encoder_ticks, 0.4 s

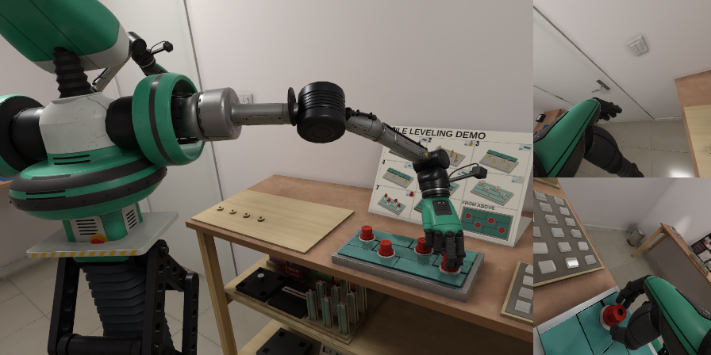R joints 79 93 -124 52 94 -81 137, 67 -768 915, 0 0 -100, -100 -2 0, 34, tips 14 22 124, 24 71 125, 6 71 125, -9 40 62, -21 39 56. L joints 85 19 -49 87 47 -107 47, 548 60 1294, 0 0 -100, -100 0 0, 96, tips 15 12 123, 21 -106 124, 4 -106 125, -13 -107 122, -28 -104 102. Torso joints 374. Base. Camera -705 -555 1412, 92 21 -33, 18 -97 -13
2943,3111,638,2637,3121,1123,3611,34,14,22,124,24,71,125,6,71,125,-9,40,62,-21,39,56,3019,2261,1493,3041,2578,835,2579,96,15,12,123,21,-106,124,4,-106,125,-13,-107,122,-28,-104,102,374,0,0,2048

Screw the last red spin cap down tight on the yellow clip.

2919,3250,723,2875,2866,1235,3490,35,15,22,124,24,71,125,6,71,125,-9,40,64,-21,39,58,3018,2262,1493,3042,2578,834,2579,96,15,12,123,21,-106,124,4,-106,125,-13,-107,122,-28,-104,102,374,0,0,2048
